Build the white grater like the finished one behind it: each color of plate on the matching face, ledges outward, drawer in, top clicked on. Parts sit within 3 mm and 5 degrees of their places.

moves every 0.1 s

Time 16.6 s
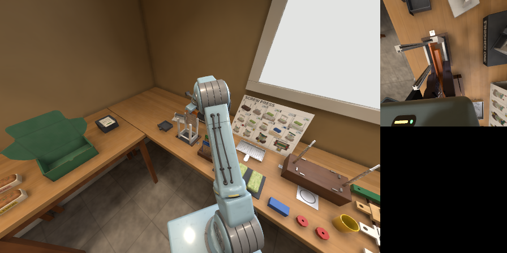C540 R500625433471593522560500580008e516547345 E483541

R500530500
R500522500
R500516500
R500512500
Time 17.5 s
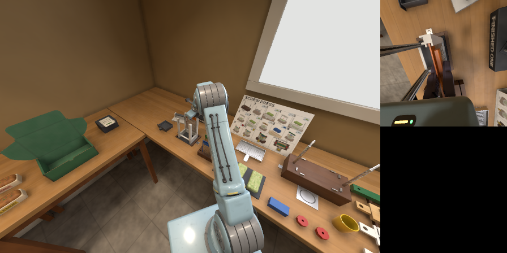C540 R500635433471593523561500580008e516551349 E483541

hold
R499500500
hold
hold
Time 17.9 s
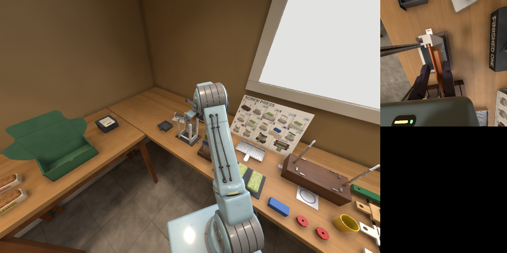C540 R499636433471593523561500580027e516551349 E483541

R500491500
R500475500
R505465495501500501500
R512464486503499503500
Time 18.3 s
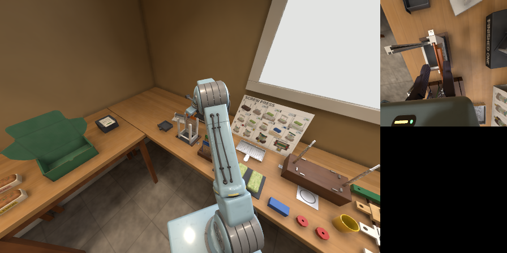C540 R500627432470593523560499580027e517548345 E483541

R521476475504499505500
R526496466504499507500
R530509461505499508500
R531512461505499508500e537481477
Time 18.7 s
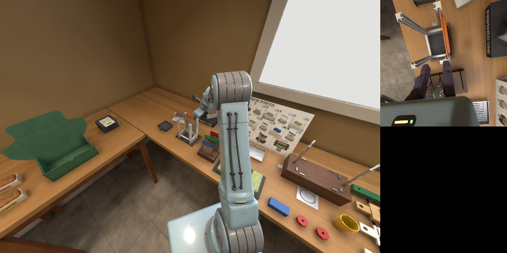C540 R509622421463588528559499580027e528536334 E483541

R531513460505498507500
R531514460505498507500
R530513460504499507500
R530512461504499506500
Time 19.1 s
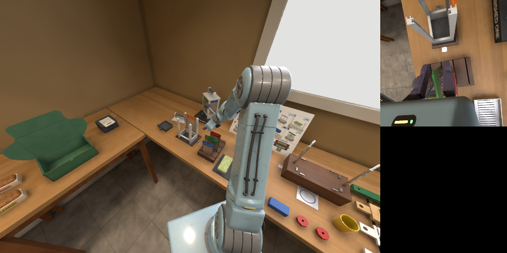C540 R525628401452580535558499581027e543531325 E483541

R526512466503499504500
R520510473501499502500
R513506483500499501500
R506502493
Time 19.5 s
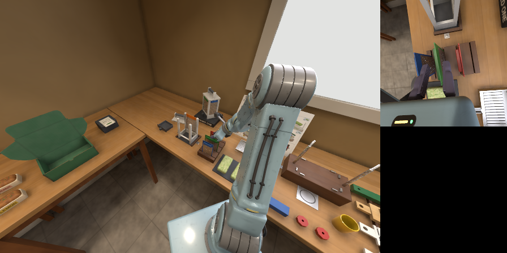C540 R534632389448577537557499582027e550529321 E483541

hold
hold
R496511500
R492521499
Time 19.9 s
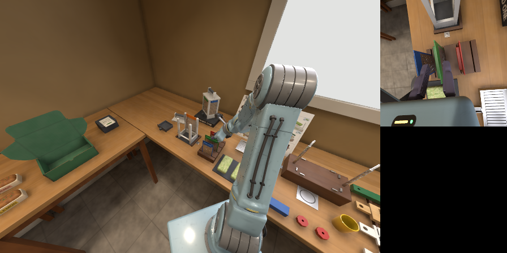C540 R534634389448577537557499582027e550530322 E483541

R492521500499500500500
R495515501
R497511501
R498509501
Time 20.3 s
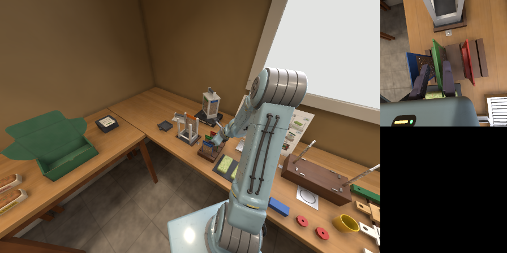C540 R531641389448578536557500582027e552533327 E483541

hold
R500502501
R500500500
hold
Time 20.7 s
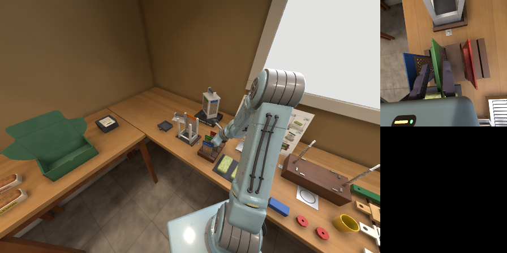C540 R531643389448578536557500582027e552534328 E483541

R500500500500500500473
hold
hold
hold
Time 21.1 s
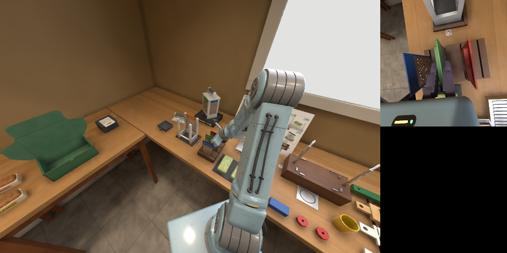C540 R531643389448578536557500582009e552534328 E483541

hold
hold
R500498500
R500491500
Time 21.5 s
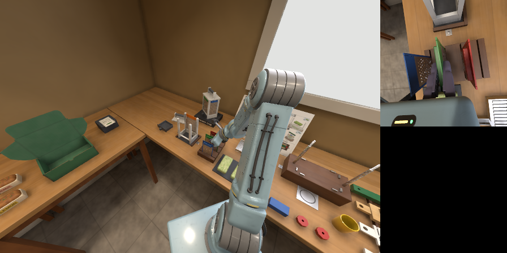C540 R531642389448578536557500582008e552534328 E483541

R500482500
R500473500
R500466500
R499457500
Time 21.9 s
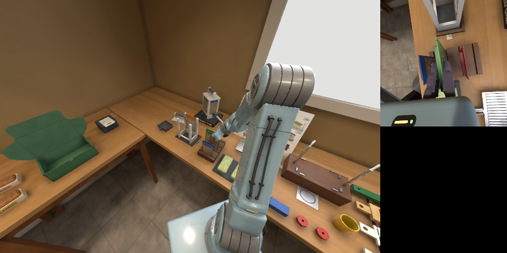C540 R531629389448578536557500582008e548529320 E483541

R500451501
R499449501500501499500
R498450501499501499500
R493450504499501499500
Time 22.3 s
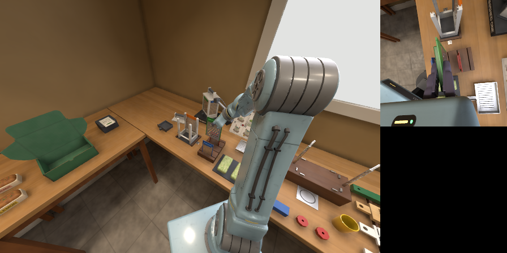C540 R530607389449579536558500582008e542522306 E483541

R488453509
R476463515500501499500
R466474521499501499500
R459486524499501499500
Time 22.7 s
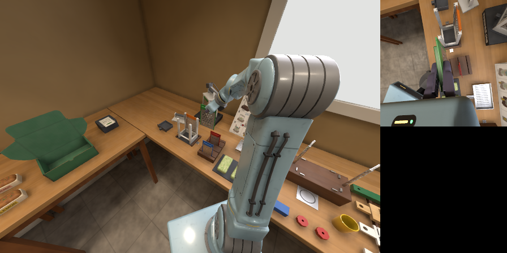C540 R518592396451580535559500581008e537521302 E483541

R456495526500501499500
R456500526500501499500
R456501526
R457500525500501499500
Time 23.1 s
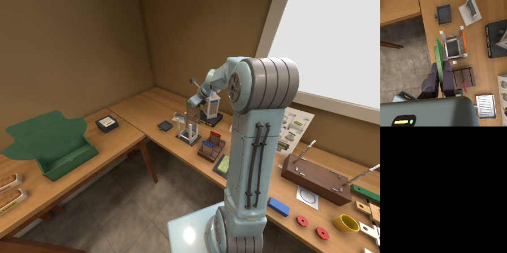C540 R499592408453581535560500580008e532524312 E483541

R459501524
R465505520e489511522
R476508515500500500500
R488505508
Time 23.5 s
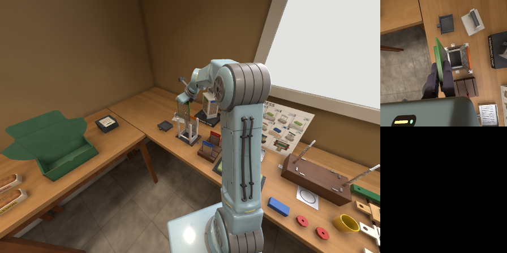C540 R485594415454581535560500580008e526528321 E483541

hold
hold
R501500500
R500501500
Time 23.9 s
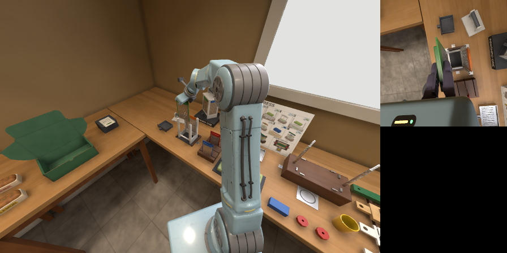C540 R485594416454581535560500580008e526529322 E483541

R500505500
R501508500499500499500
R501509500
R500507500
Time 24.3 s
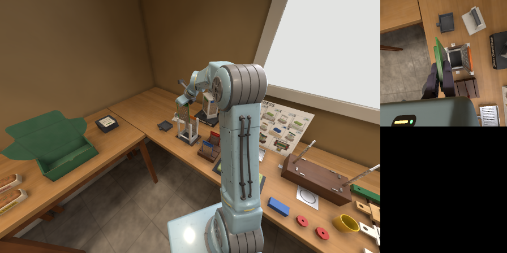C540 R485597416454582535560500580008e526529323 E483541

R499505500
R498504501
R499505501501500501500
R501506500501500502500
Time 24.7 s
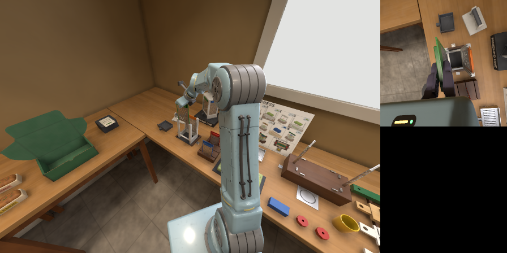C540 R485600416454581535560500580008e526530323 E483541

hold
R500501499
hold
hold
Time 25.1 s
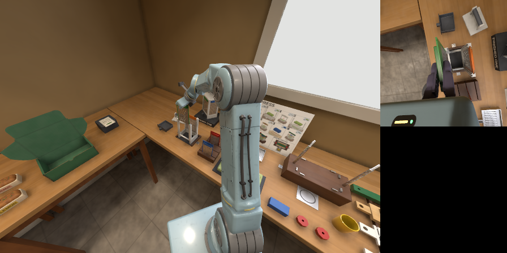C540 R485600416453581535560500580008e526530324 E483541

R502508499502500502500
R504518497503500503500
R504524497502500503500
R502526498501500502500
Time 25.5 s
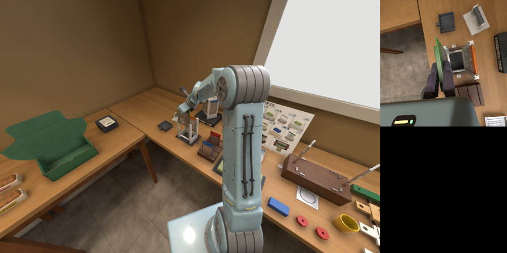C540 R486608415450578538560500580008e529530325 E483541

R501532499
R500537500
R499540500500500500500
R500537499
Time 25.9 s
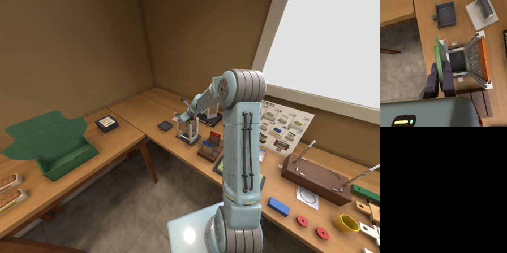C540 R486624415450578538561500580008e532535332 E483541

R500529499
R499522500
R499517500
R500512499
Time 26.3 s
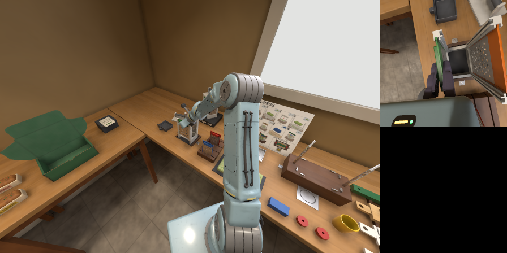C540 R486634415450578538561500580008e535540339 E483541

R500506499
hold
hold
R500502500500500500519
hold
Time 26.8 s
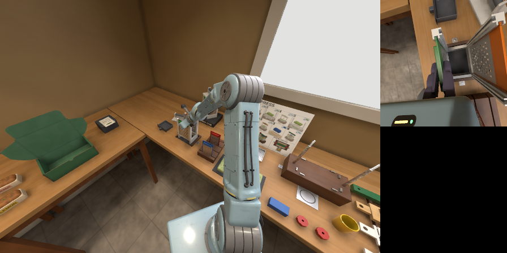C540 R486635415450578538560500580011e536540340 E483541

hold
hold
R499491500
R500477501
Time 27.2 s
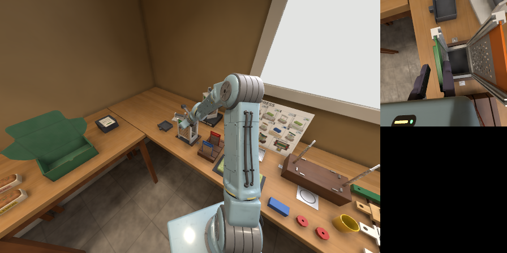C541 R486634414450578538561500580027e535540339 E483541

R505467496
R513465489499499498500
R523476480498499497500
R531494472497499497500e513485477
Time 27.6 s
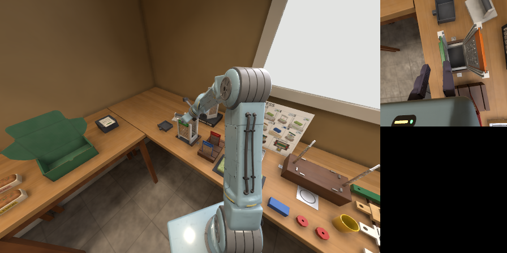C540 R492621410451579537560500580027e533532328 E483541

R536509468497499497500e518490482
R537513467497499496500e516491483
R535513466497498496500
R536513466497498496500
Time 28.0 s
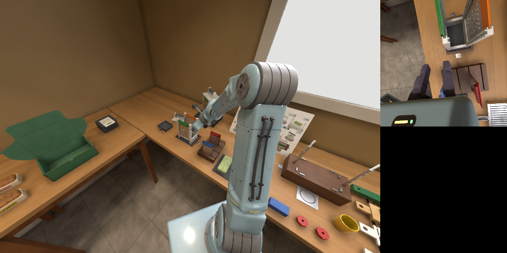C540 R505625397455583533558500581027e540528320 E483541

R536512467497499497500
R534512469497499497500
R531511473
R524508478499500499500
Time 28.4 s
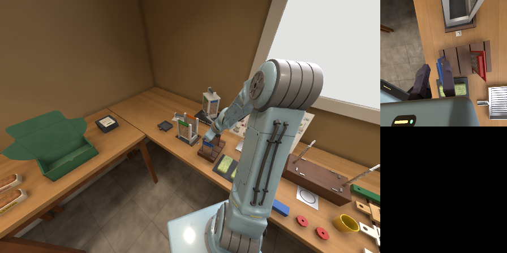C540 R522631382458586529557500582027e545525313 E483541

R515505486
R506503494
R501501499
hold
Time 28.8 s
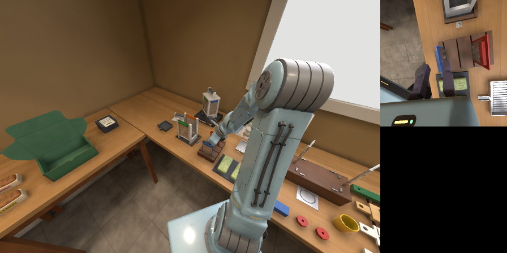C540 R526632378458586529557500582027e547525312 E483541

hold
R497511500
R494522500
R495523501
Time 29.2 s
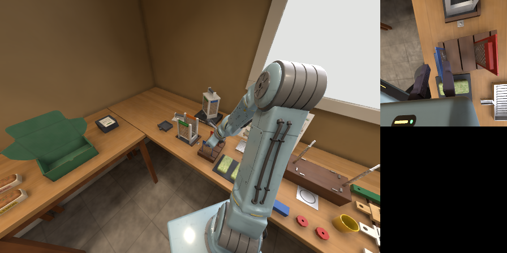C540 R525638378458586529557500582027e548527316 E483541

R497517501
R498512501
R498510501
R499505500
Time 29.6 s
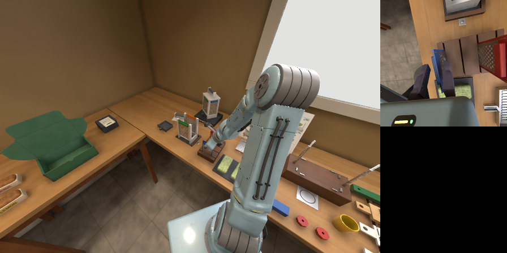C540 R524643379458586529557500582027e551530321 E483541

hold
R499500500
hold
R500500500500500500473
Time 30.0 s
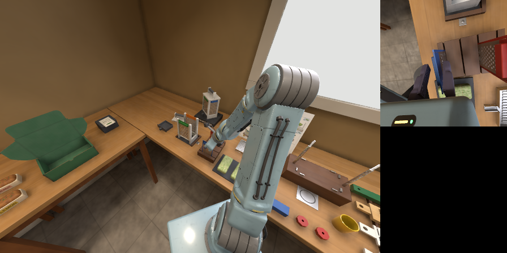C540 R524643379458586529557500582027e552530321 E483541

hold
hold
hold
hold
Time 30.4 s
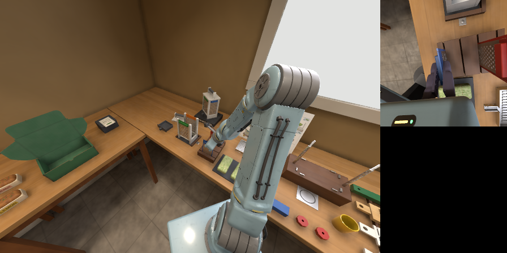C540 R524643379458586529557500582009e552530321 E483541

hold
R500499500
R500491500
R500481500
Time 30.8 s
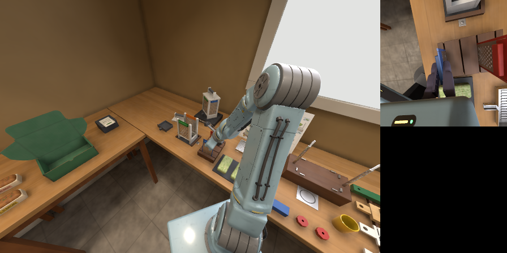C540 R524640379458586529557500582008e550529320 E483541

R500469500500498500500
R499460501500495500500
R498453501499486499500
R498448500499477499500
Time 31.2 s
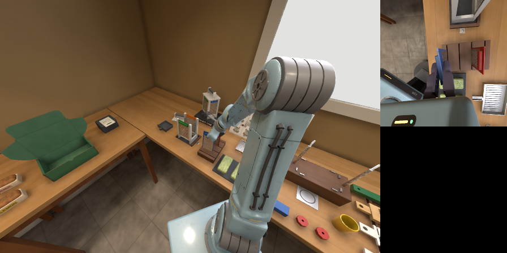C540 R523622379455587522543500590008e544523309 E483541

R498448499499471498500
R497451500500468498500
R494454506500467498500
R491460512500467498500
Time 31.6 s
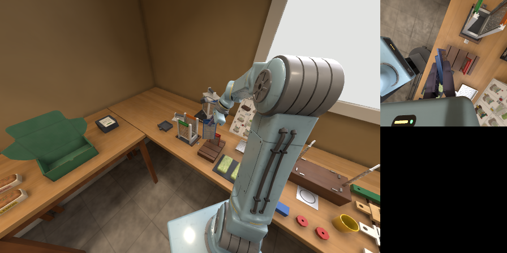C540 R521601380453588500498500600008e542522305 E483541

R485468520500466499500e508511529
R480478528500466499500e509518541
R478489534501467499500
R475496537501467499500
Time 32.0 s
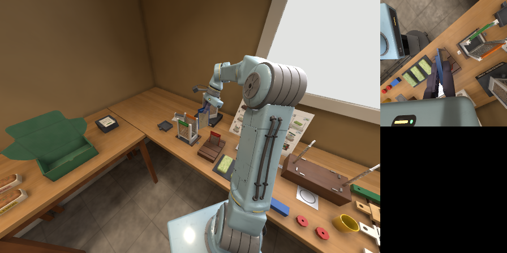C540 R513592392462590478450500586008e545529321 E483541

R475501539501470500500
R476502539501474500500
R479505534502480500500
R482509529501486500500
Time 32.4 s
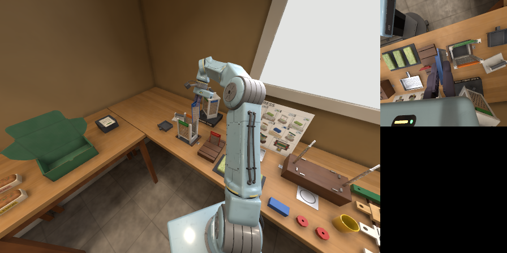C540 R504593408472591468423499564008e540544343 E483541

R489508519501493500500
R495504508500498500500
hold
hold
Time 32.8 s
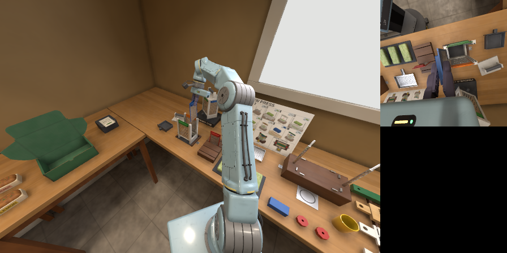C540 R501594411474590467420499561008e537550349 E483541

R501505500501499500500
R501508499
R501508499
R500507499
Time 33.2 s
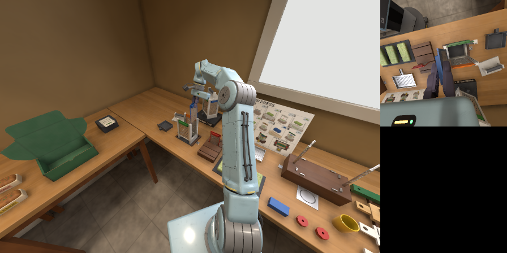C540 R502597411474591467420499560008e537550349 E483541

R499505499
R498504498
R500505500499500501500
R501505502498500502500
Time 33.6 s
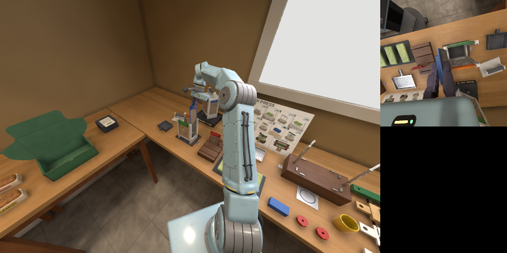C540 R502600411473590466420499560008e538550349 E483541

hold
R500501500
hold
hold
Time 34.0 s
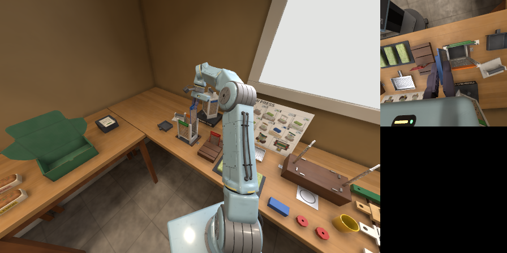C540 R502600411473590466420498560008e538551350 E483541

R502508503497500502500
R503517505495500504500
R503524505495500504500
R502527503
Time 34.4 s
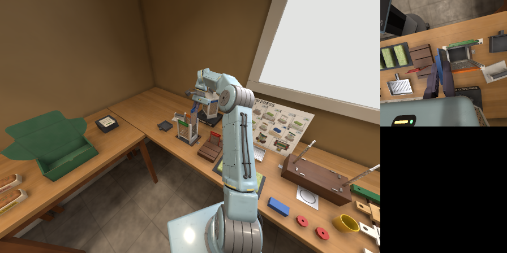C540 R503608412469586460420499560008e539555354 E483541

R501532501
R501537500500500500500
R501538500e507512508
R500536500
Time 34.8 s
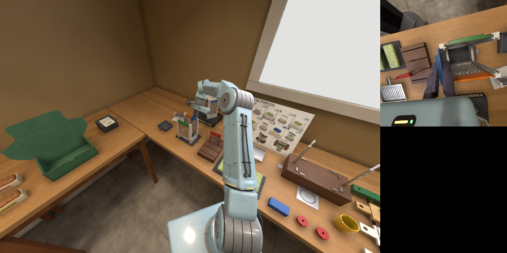C540 R503624413469586460420498560008e542559357 E483541

R500531500
R500522500500500500500
R500516499
R500512500
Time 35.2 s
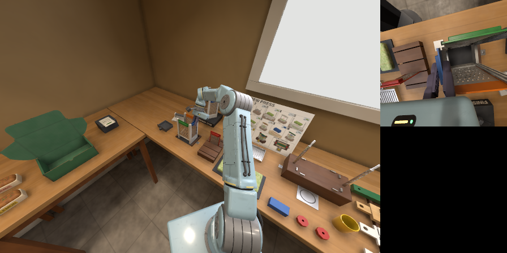C540 R503633412469586460420498560008e542563359 E483541

R500507500
hold
hold
R500501500500500500519
hold
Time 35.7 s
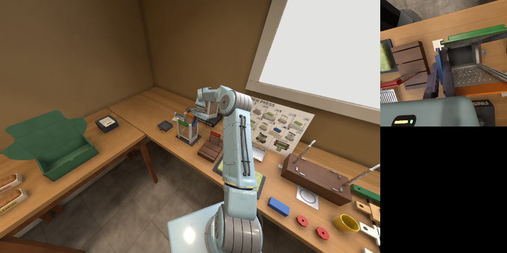C540 R503634413469586460420498560008e542563360 E483541

hold
hold
hold
hold
